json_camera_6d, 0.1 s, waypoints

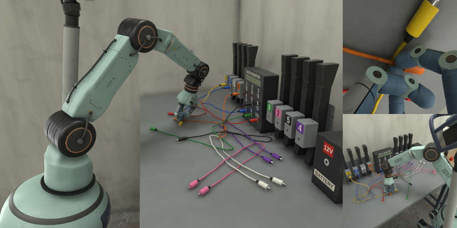R 43 29 1238, -27 87 41, -93 -35 14, 14, tips 0 29 102, 8 -2 134, -8 -1 134. Base. Camera 447, -6 -94 -33
{"arm": {"position": [0.043, 0.029, 1.238], "rotation": [-0.267, 0.337, -0.903, -0.926, -0.349, 0.144], "gripper": 0.014, "thumb": [0.000, 0.029, 0.102], "index": [0.008, -0.002, 0.134], "middle": [-0.008, -0.001, 0.134]}, "base": [0.000, 0.000, 0.000]}

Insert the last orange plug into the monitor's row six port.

{"arm": {"position": [0.044, -0.006, 1.224], "rotation": [-0.350, 0.333, -0.875, -0.902, -0.371, 0.220], "gripper": 0.017, "thumb": [0.000, 0.029, 0.102], "index": [-0.010, -0.004, 0.122], "middle": [0.010, -0.004, 0.123]}, "base": [0.000, -0.001, 0.000]}
